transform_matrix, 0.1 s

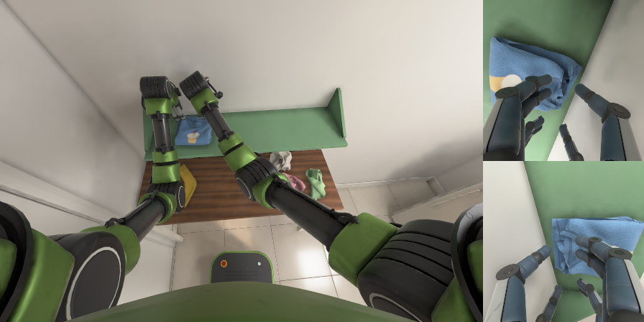R 711 169 1265, 20 8 -98, -98 -4 -20, 34, tips 0 -26 146, 12 25 146, -12 25 146. L 702 272 1265, 21 -6 -98, 95 24 19, 34, tips 0 26 146, 12 -25 146, -12 -25 147. Base. Camera 105 2 1830, 52 0 -85, 0 -100 0
right matrix: 0.059 -0.978 0.198 0.711 -0.996 -0.043 0.083 0.169 -0.073 -0.202 -0.977 1.265; gripper: 0.034; thumb: 0.000 -0.026 0.146; index: 0.012 0.025 0.146; middle: -0.012 0.025 0.146
left matrix: -0.228 0.951 0.210 0.702 0.968 0.244 -0.056 0.272 -0.104 0.190 -0.976 1.265; gripper: 0.034; thumb: 0.000 0.026 0.146; index: 0.012 -0.025 0.146; middle: -0.012 -0.025 0.147
base: 0.000 0.000 0.000

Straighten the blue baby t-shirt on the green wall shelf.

right matrix: 0.057 -0.984 0.168 0.700 -0.996 -0.045 0.074 0.167 -0.065 -0.171 -0.983 1.261; gripper: 0.029; thumb: 0.000 -0.023 0.145; index: 0.012 0.023 0.146; middle: -0.012 0.021 0.146
left matrix: -0.231 0.957 0.175 0.693 0.969 0.243 -0.048 0.270 -0.089 0.158 -0.983 1.261; gripper: 0.028; thumb: 0.000 0.021 0.145; index: 0.012 -0.022 0.146; middle: -0.012 -0.021 0.146
